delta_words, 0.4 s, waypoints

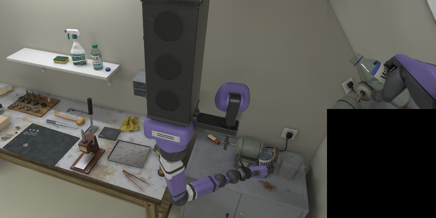R 594 1144 965, 61 26 75, 79 -34 -52, 57, tips 15 10 123, 21 83 123, 4 81 123, -12 82 120, -28 82 106. Base. Camera 1347, 0 61 79, 100 0 0

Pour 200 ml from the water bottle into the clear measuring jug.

R right 97 up 10 near 19 tipnear 12 cw 4 tipright 3 close 14t501524496i500489500m500492499r500495500l500500500
